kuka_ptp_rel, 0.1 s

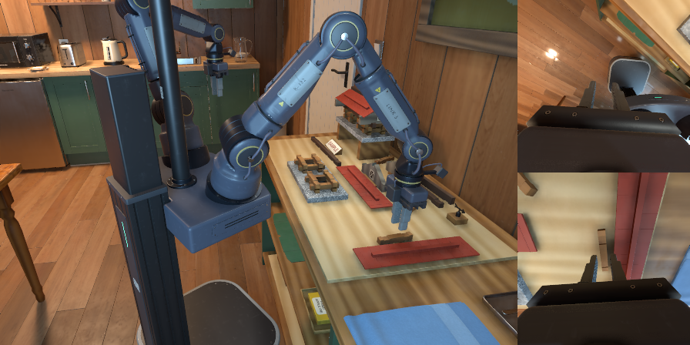R joints 20 31 -32 101 3 38 -23, 352 -500 74, 0 0 -100, -42 -91 0, 23. L joints 20 -7 9 114 -20 71 -5, 316 327 283, 0 0 -100, 0 -100 0, 29. Torso joints 539. Base. Camera -418 -873 610, 55 71 -44, 78 -62 -1

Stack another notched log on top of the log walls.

; hold
